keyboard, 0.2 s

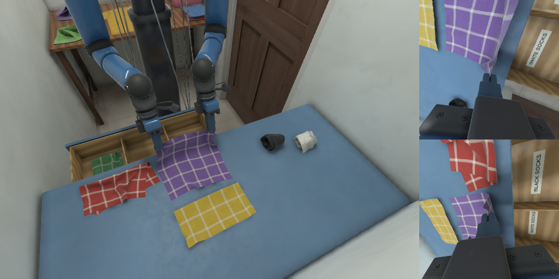R -167 603 428, 14 94 -30, -40 33 85, 2. L 20 602 518, 15 94 -29, -41 33 85, 2. Base. Camera 1444, 2 79 61, 100 -2 0

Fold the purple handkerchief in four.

R> a2 f5 w5 i1 x2 L> a2 f5 w5 i1 j1 x2
